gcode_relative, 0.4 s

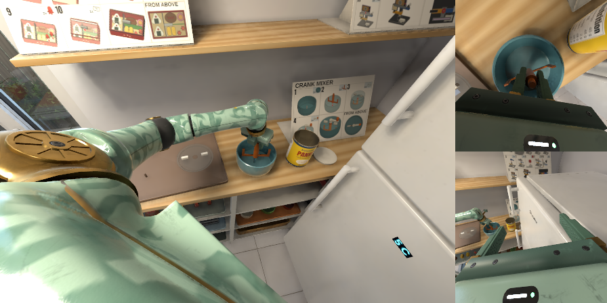R 359 -306 611, 83 47 -29, 54 -80 25, 110. L 548 272 124, 33 2 -94, 9 -100 1, 21. Base. Head 40 49. Camera 89 50 646, 50 42 -75, 64 -77 0

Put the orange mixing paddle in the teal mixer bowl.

T2 G91 G1 X0.0 Y0.7 Z-8.2 A0.3 B-0.4 C0.5 S0.9
